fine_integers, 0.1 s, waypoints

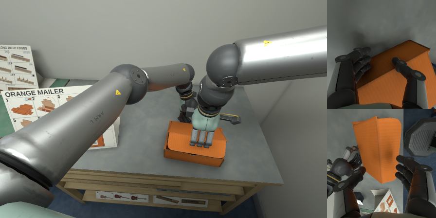R 480 -28 222, 19 1 -98, -98 -6 -19, 72, tips 0 -48 145, 23 42 147, 0 42 147, -23 42 147. L 645 -9 56, -22 -35 -91, -26 -88 40, 50, tips 0 34 145, 23 -33 147, 0 -33 147, -23 -33 146. Base. Camera 134 19 686, 66 16 -73, 24 -97 0
48014,-2798,22224,-21852,20463,-1941,7222,0,-4759,14511,2303,4230,14680,0,4233,14669,-2303,4167,14686,64502,-928,5621,27069,-4231,-2373,4956,0,3443,14464,2303,-3258,14673,0,-3283,14654,-2303,-3330,14635,0,0,0

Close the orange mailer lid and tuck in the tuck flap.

48185,-2723,20951,-21914,20518,-1861,7125,0,-4459,14498,2303,4330,14680,0,4333,14669,-2303,4267,14686,64524,-939,5576,27075,-4248,-2379,5054,0,3600,14516,2303,-3228,14673,0,-3312,14656,-2303,-3292,14630,30,-53,7
